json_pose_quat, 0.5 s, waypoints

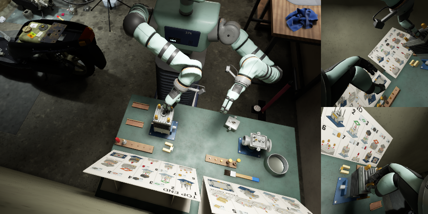R 540 38 206, -1 0 -100, 76 -65 0, 4, tips 13 29 104, 20 45 105, 5 47 106. L 508 260 241, 41 -13 -90, -86 26 -43, 37, tips 12 -14 105, 17 -64 105, 4 -64 106. Base. Camera 933 93 969, -45 -12 -89, -24 97 -1
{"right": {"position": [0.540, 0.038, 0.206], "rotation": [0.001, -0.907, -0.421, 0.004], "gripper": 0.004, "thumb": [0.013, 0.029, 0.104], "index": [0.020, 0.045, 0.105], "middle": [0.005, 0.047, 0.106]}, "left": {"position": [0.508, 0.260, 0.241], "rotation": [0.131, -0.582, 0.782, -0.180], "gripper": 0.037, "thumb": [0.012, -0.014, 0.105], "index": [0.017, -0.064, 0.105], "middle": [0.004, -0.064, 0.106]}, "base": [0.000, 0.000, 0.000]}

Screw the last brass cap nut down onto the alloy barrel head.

{"right": {"position": [0.540, 0.039, 0.208], "rotation": [-0.002, -0.971, -0.240, 0.002], "gripper": 0.014, "thumb": [0.012, 0.023, 0.104], "index": [0.021, 0.052, 0.105], "middle": [0.005, 0.054, 0.105]}, "left": {"position": [0.508, 0.260, 0.242], "rotation": [0.131, -0.581, 0.783, -0.180], "middle": [0.004, -0.064, 0.105]}}
